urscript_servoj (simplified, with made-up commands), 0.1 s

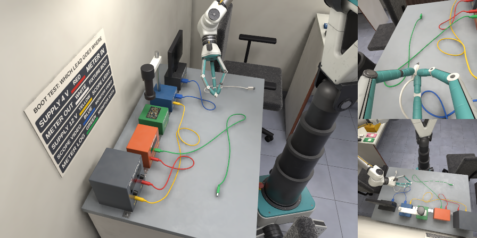R joints 46 86 -80 121 126 -42 49, 333 -235 909, 2 76 -65, 69 -48 -54, 1, tips 0 -12 197, 3 2 200, -3 2 200. Torso joints 470. Base. Camera 624 592 1635, -12 -69 -71, -99 16 0
servoj([0.8079, 1.5085, -1.4035, 2.1195, 2.2058, -0.7244, 0.8533])
rq_move(254)
set_thumb([0.000, -0.012, 0.197])
set_index([0.003, 0.002, 0.200])
set_middle([-0.003, 0.002, 0.200])
set_torso([0.470])
set_base([0.000, 0.000, 0.0000])

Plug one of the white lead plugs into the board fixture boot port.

servoj([0.7990, 1.4916, -1.4129, 2.1423, 2.1968, -0.6115, 1.0744])
rq_move(182)
set_thumb([0.000, 0.013, 0.186])
set_index([-0.035, -0.020, 0.175])
set_middle([0.035, -0.021, 0.175])
set_base([0.000, 0.000, 0.0002])
